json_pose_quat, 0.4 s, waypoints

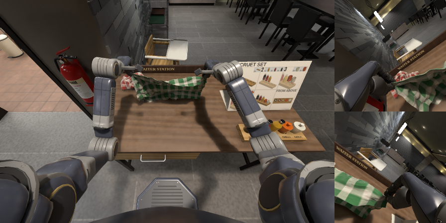R 654 -208 1026, 37 0 -93, 93 0 37, 0, tips 14 38 124, 24 46 124, 6 49 125, -10 43 56, -22 42 51. L 643 193 1049, 36 1 -93, -93 0 -36, 0, tips 13 -39 125, 24 -47 125, 6 -50 126, -10 -43 56, -22 -42 51. Base. Head 0 54. Camera 107 0 1451, 58 0 -81, 0 -100 0
{"right": {"position": [0.654, -0.208, 1.026], "rotation": [0.131, 0.695, 0.695, 0.133], "gripper": 0.000, "thumb": [0.014, 0.038, 0.124], "index": [0.024, 0.046, 0.124], "middle": [0.006, 0.049, 0.125], "ring": [-0.010, 0.043, 0.056], "little": [-0.022, 0.042, 0.051]}, "left": {"position": [0.643, 0.193, 1.049], "rotation": [0.131, -0.695, 0.696, -0.125], "gripper": 0.000, "thumb": [0.013, -0.039, 0.125], "index": [0.024, -0.047, 0.125], "middle": [0.006, -0.050, 0.126], "ring": [-0.010, -0.043, 0.056], "little": [-0.022, -0.042, 0.051]}, "base": [0.000, 0.000, 0.000], "head": [0.000, 0.949]}

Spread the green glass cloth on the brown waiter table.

{"right": {"position": [0.623, -0.209, 1.004], "rotation": [0.116, 0.698, 0.697, 0.118], "thumb": [0.021, 0.080, 0.100], "index": [0.016, 0.026, 0.113], "middle": [0.004, 0.030, 0.112], "ring": [-0.010, 0.042, 0.056], "little": [-0.021, 0.041, 0.052]}, "left": {"position": [0.610, 0.193, 1.025], "rotation": [0.113, -0.698, 0.698, -0.113], "thumb": [0.020, -0.078, 0.105], "index": [0.018, -0.031, 0.116], "middle": [0.005, -0.033, 0.115], "ring": [-0.010, -0.044, 0.056], "little": [-0.021, -0.041, 0.052]}}
